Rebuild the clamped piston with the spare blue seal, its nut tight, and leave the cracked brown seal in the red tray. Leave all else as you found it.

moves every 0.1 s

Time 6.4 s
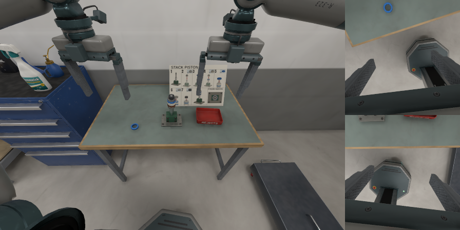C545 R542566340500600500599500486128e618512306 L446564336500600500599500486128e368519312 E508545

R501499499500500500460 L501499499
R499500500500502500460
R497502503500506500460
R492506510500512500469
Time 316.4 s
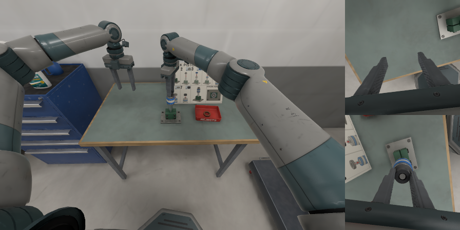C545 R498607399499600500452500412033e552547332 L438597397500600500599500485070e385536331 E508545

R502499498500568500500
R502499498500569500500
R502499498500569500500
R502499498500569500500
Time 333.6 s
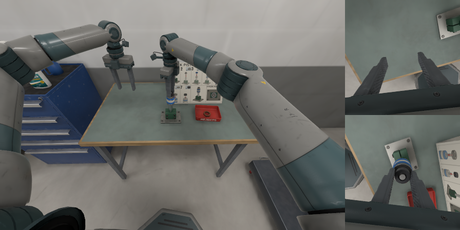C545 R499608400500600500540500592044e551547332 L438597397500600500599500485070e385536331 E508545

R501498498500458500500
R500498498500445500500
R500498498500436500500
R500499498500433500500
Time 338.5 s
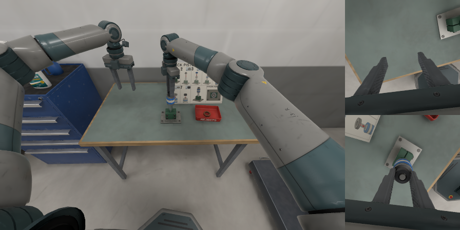C545 R498608399499600500528500404033e552547332 L438597397500600500599500485070e385536331 E508545

R502499498500568500500
R502499498500568500500
R502499498500568500500
R502499498500569500500
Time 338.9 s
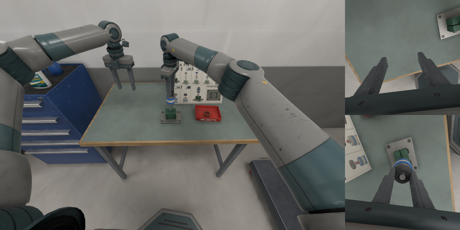C545 R498608399499600500452500412033e552547332 L438597397500600500599500485070e385536331 E508545

R502499498500569500500
R502499498500568500500
R502499498500568500500
R502499498500568500500
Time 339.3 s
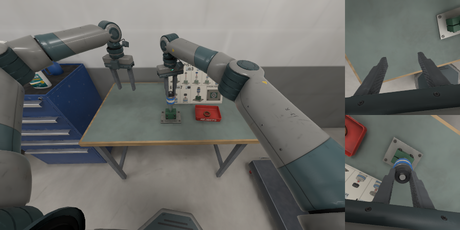C545 R499608400500600501404500472033e552547332 L438597397500600500599500485070e385536331 E508545

R502499498500568500500
R502499498500568500500
R502499498500569500500
R502499498500569500500
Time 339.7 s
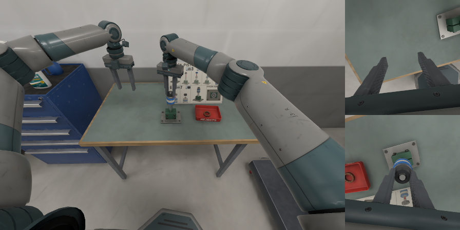C545 R498608399500600500412500547032e551547332 L438597397500600500599500485070e385536331 E508545

R502499498500569500500
R502499498500570500500e492504500
R501499498500569500500
R501499498500559500500
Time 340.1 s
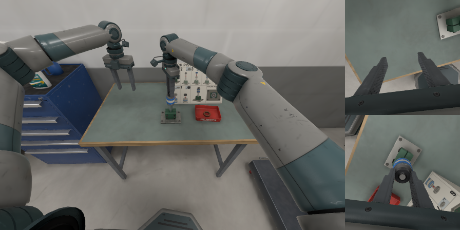C545 R499609399501600500470500595033e551548332 L438598397500600500599500485070e385536330 E508545

R501499498500546500500
R501499498500529500500
R500499498500515500500
hold
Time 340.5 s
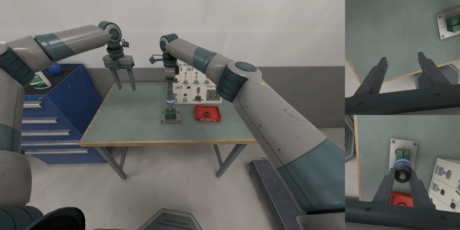C545 R499609400501600500502500600033e550548332 L438598397500600500599500485070e385536331 E508545

hold
R501499498
hold
R501499498500500500526
hold
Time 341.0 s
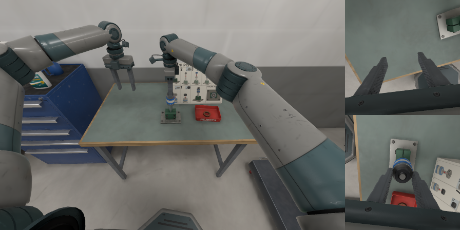C545 R499609399501600500503500600057e550548332 L438598397500600500599500485070e385536331 E508545

hold
hold
R501496498
R501491498
R503483497
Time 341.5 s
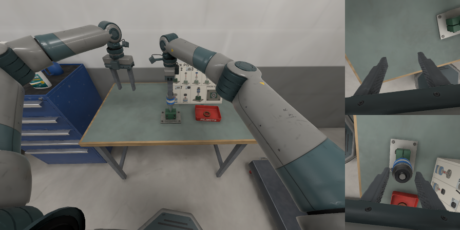C545 R499608399501600500503500600058e550548332 L438598397500600500599500485070e385536331 E508545

R506474495
R514468489
R526467481
R534471475
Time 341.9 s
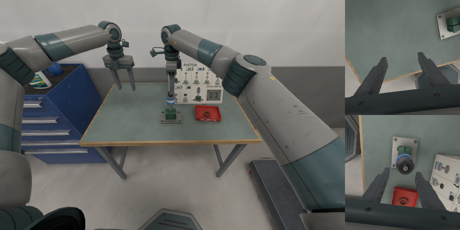C545 R502599397501600500503500600058e556543332 L438598397500600500599500485070e385536331 E508545

R538475472
R533480475
R525485481
R515490488
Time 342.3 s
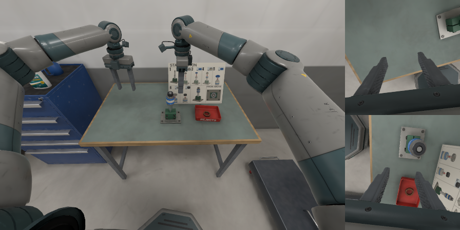C545 R513592390501600501503499600058e573540331 L438598397500600500599500485070e384536331 E508545

R507495493
hold
hold
hold
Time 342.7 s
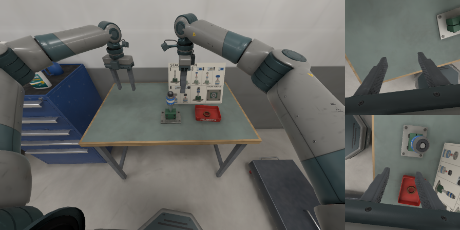C545 R515591388501600500503500600058e575540331 L438598397500600500599500485070e385536331 E508545

hold
hold
hold
hold
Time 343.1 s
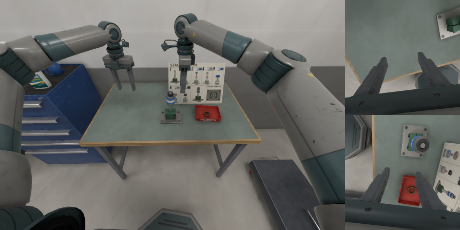C545 R515591388501600500503500600058e575540331 L438598397500600500599500485070e385536331 E508545

hold
hold
hold
hold
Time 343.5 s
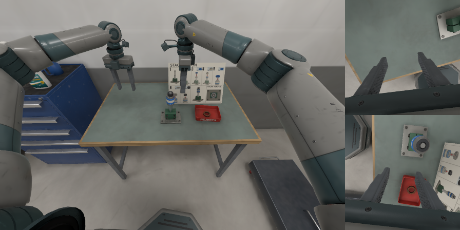C545 R515591388501600500503500600058e575540331 L438598397500600500599500485070e385536331 E508545

done
